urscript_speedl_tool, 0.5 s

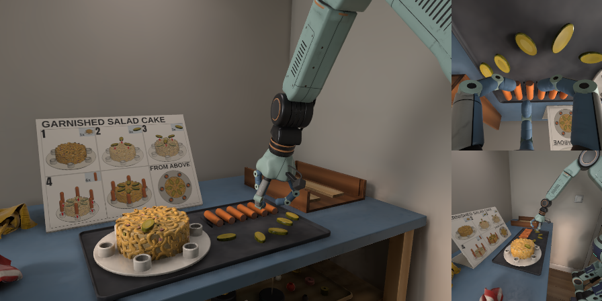R 108 285 802, -15 95 29, -99 -16 3, 39, tips 0 -28 133, 24 14 132, -24 13 132. Base. Camera 352, 0 19 98, 100 -1 0

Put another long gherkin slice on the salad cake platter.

speedl(in_tool([-0.040, -0.077, 0.041, -0.02, -0.02, 0.00]), a=5)
rq_move(184)
set_thumb([0.000, 0.000, 0.000])
set_index([0.000, 0.000, 0.000])
set_middle([0.000, 0.000, 0.000])
set_base([0.000, 0.000, 0.000])
